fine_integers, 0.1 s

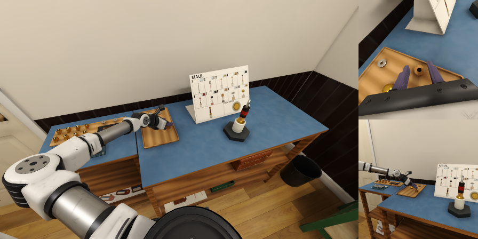R 795 221 60, 69 -32 -65, -41 -91 1, 45. Base. Head 13 44. Camera 250 19 635, 70 16 -69, 23 -97 0
79485,22055,6027,26370,-5628,12109,4526,0,0,0,2303,7675

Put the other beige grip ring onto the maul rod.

79703,21995,5626,26372,-5631,12108,4526,-21,1,2,2285,7674
